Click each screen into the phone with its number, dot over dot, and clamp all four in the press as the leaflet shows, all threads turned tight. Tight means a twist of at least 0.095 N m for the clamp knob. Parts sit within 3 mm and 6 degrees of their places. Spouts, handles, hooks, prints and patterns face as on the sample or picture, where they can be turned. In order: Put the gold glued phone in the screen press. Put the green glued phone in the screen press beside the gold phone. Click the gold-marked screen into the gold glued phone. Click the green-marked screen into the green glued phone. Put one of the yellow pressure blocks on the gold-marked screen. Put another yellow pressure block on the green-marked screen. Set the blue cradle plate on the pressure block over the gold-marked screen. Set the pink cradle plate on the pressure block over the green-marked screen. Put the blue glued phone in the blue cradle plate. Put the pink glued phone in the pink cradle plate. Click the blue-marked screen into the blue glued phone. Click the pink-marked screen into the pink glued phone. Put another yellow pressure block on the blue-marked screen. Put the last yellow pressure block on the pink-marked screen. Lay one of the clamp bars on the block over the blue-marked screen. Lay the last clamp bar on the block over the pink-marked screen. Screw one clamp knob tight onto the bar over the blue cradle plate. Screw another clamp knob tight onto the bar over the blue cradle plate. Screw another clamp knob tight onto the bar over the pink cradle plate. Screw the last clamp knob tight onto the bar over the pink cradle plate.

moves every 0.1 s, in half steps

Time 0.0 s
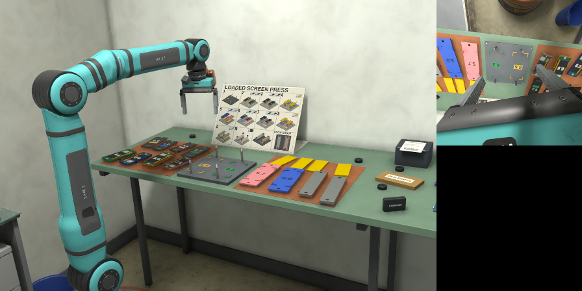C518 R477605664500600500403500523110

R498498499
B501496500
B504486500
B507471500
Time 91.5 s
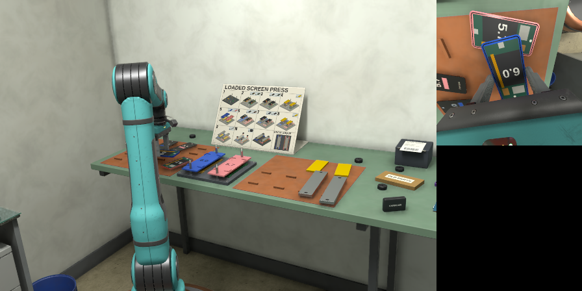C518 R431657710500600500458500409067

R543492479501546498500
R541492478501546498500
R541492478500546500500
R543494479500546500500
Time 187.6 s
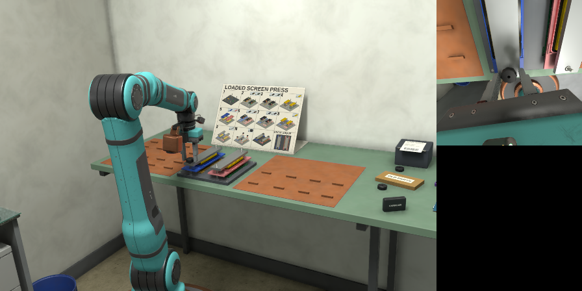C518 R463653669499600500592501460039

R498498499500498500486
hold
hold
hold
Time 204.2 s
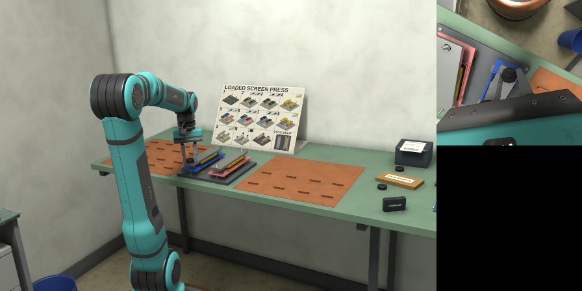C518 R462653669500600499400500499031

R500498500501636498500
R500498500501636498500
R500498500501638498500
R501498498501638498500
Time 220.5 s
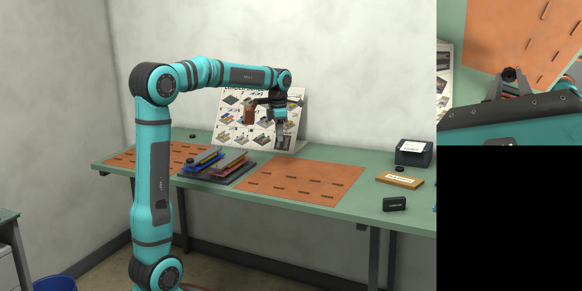C518 R549637669501600500508500400029

R400496565500454500500
R400496565499454502500
R400496563501454503500
R400494563501454503500
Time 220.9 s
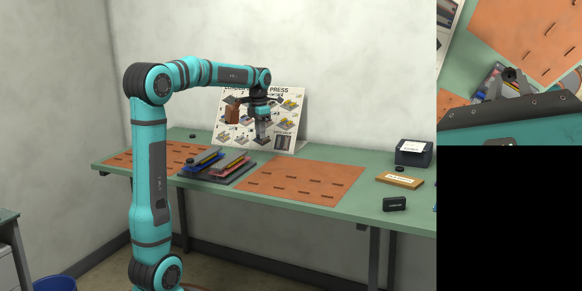C518 R531637681500600500535500407029

R402494564502454501500
R401494566502456501500
R401496566500456500500
R400498565500454500500
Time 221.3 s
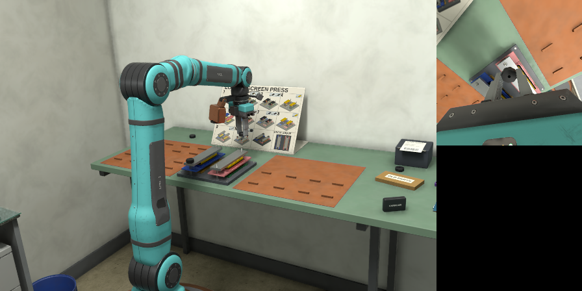C518 R514636693501600500560499420029

R400502565500454500500
R400508563501454503500
R403516562501456503500
R410534558501458503500
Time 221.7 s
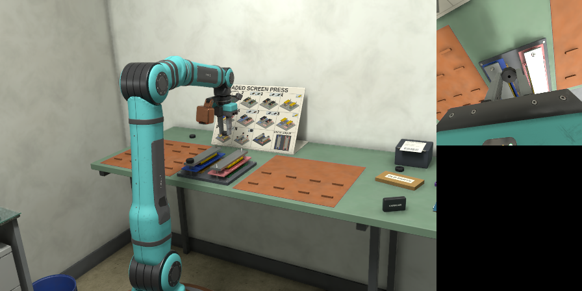C518 R497638704500600500579500439029

R420548553502462501500
R445554536500474500500
R471548517
R489530502
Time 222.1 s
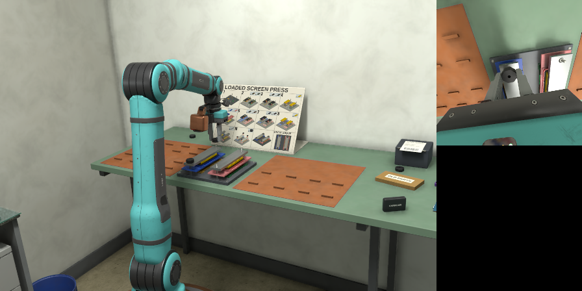C518 R488648710500600499587499452029

R498512499
hold
hold
R499498497
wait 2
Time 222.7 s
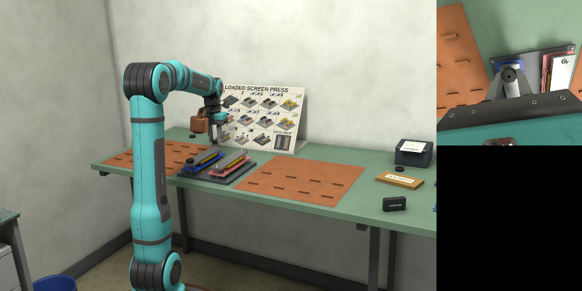C518 R488649710500600500587500451029

R501498498
R501498496
hold
hold
hold
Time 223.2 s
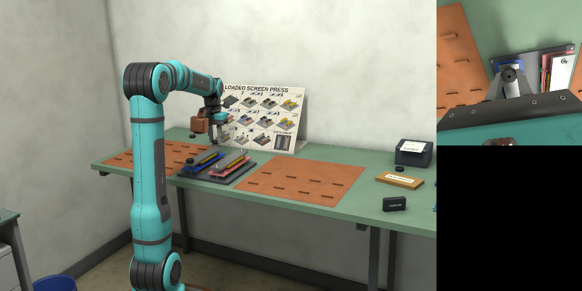C518 R488649710500600500587500451029

R498504499
R498510499
R498514499
R501512498
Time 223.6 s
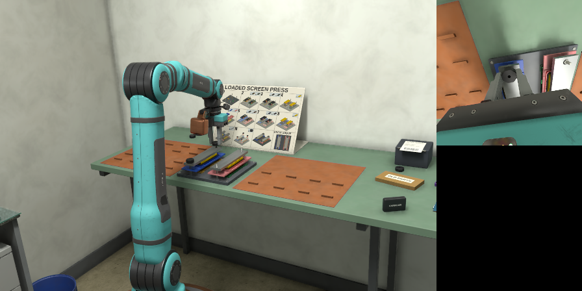C518 R488651710500600500587500451029

R501512498
R501512498
hold
hold
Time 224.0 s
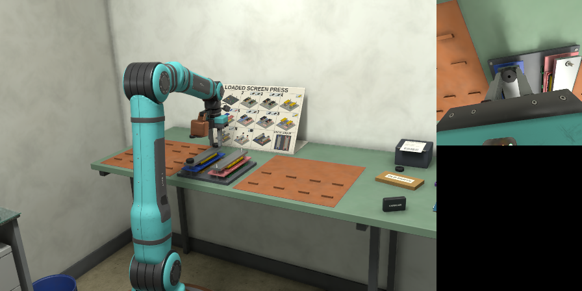C518 R488652710500600500587500451029

R499500497500512500500
R499500497500530500500
R499500497500568500500
R499500497500602500500
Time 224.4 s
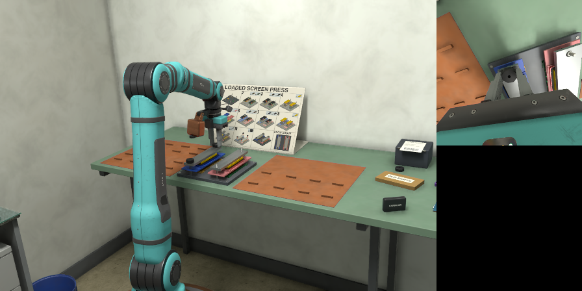C518 R488652710500600500573500432029

R499500497500628500500
R499500497502636501500
R499500497502638501500
R499500497500638500500
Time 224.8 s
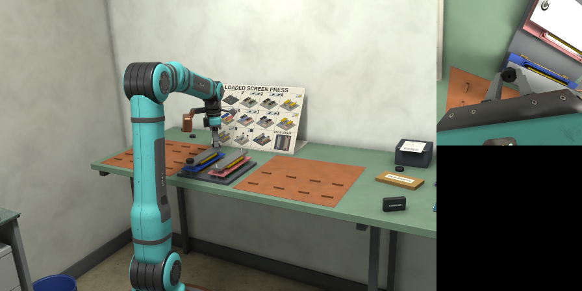C518 R488652710500600500500500400029

R499500497500638500500
R499500497500638500500
R499498497500638500500
R499498497500638500500
